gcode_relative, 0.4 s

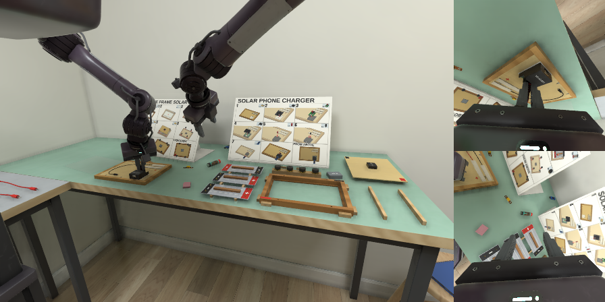R 470 -136 206, 65 15 -74, 74 -36 57, 57. L 438 137 49, 37 39 -85, -72 69 0, 6. Base. Camera -213 -442 356, 90 31 -31, 32 -95 -4

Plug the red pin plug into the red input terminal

T1 G91 G1 X0.4 Y0.0 Z-0.2
T2 G91 G1 X0.4 Y0.0 Z5.2 A0.0 B0.0 C0.0 S0.4
